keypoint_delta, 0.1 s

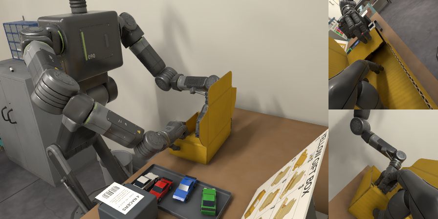R 33 522 861, 42 78 46, 34 -61 71, 47, tips 15 15 124, 24 77 125, 6 77 125, -10 41 60, -22 40 55. L 141 575 971, 5 100 -7, 53 3 85, 96, tips 15 13 122, 24 -106 124, 6 -106 125, -10 -40 66, -21 -40 59. Base. Camera 1390, -2 41 91, 100 5 0

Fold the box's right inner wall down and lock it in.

R500504498504497508504486510t500499501i500502500m500503500r500499505l501499504 L500511500494499497502501509t499496501i500500500m500503501r500500499l499500499 B500500500
